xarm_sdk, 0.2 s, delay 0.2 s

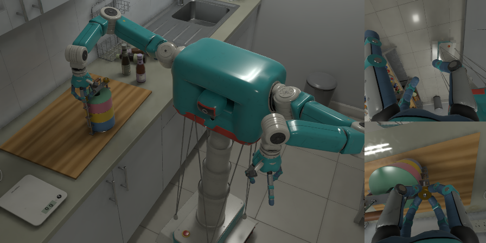R 353 -490 228, 0 -1 -100, 70 -72 1, 22, tips 0 -18 122, 17 0 122, 0 18 123, -18 0 123. L 363 345 300, 0 0 -100, 67 -74 0, 43, tips 0 28 123, 96 0 109, 0 -28 123, -96 0 108. Base. Camera 1108 555 1167, -62 -43 -66, -59 81 2
right.set_servo_cartesian([352.8, -489.6, 227.5, 179.6, 0.4, 44.1])
right.set_gripper_position(148)
right.move_thumb(0.0, -17.8, 122.3)
right.move_index(17.2, 0.0, 122.4)
right.move_middle(0.0, 17.6, 122.7)
right.move_ring(-18.3, 0.0, 123.2)
left.set_servo_cartesian([362.6, 344.7, 299.7, -179.9, 0.2, 41.9])
left.set_gripper_position(288)
left.move_thumb(0.0, 27.9, 123.3)
left.move_index(96.0, 0.0, 108.5)
left.move_middle(0.0, -28.1, 123.3)
left.move_ring(-96.0, 0.0, 108.4)
base.move(0.0, 0.0, 0.0)

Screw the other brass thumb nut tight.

right.set_servo_cartesian([352.7, -489.5, 263.1, 179.6, 0.2, 43.6])
right.set_gripper_position(223)
right.move_thumb(0.0, -22.5, 123.2)
right.move_index(22.7, 0.0, 122.3)
right.move_middle(0.0, 23.3, 122.8)
right.move_ring(-23.6, 0.0, 123.3)
left.set_servo_cartesian([362.9, 344.5, 299.7, -179.9, 0.3, 41.9])
left.set_gripper_position(290)
left.move_thumb(0.0, 27.9, 122.9)
left.move_index(95.7, 0.0, 109.2)
left.move_middle(0.0, -28.6, 123.1)
left.move_ring(-95.8, 0.0, 108.6)
base.move(0.2, 0.0, 0.0)
